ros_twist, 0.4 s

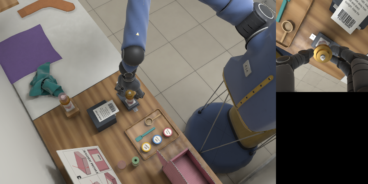R 674 -147 115, 0 0 -100, 79 -62 0, 40, tips 0 -31 176, 15 30 177, -15 32 178. Base. Camera 753 412 1301, -9 -43 -90, -97 22 -1

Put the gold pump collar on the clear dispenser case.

twist: {linear: {x: 0.001, y: -0.001, z: -0.010}, angular: {x: 0.00, y: 0.00, z: 0.00}}
gripper: {position: 0.025}
thumb: {thumb_x: 0.000, thumb_y: 0.000, thumb_z: 0.000}
index: {index_x: 0.000, index_y: 0.000, index_z: 0.000}
middle: {middle_x: 0.000, middle_y: 0.000, middle_z: 0.000}
cmd_vel: {linear: {x: 0.000, y: 0.000}, angular: {z: 0.000}}
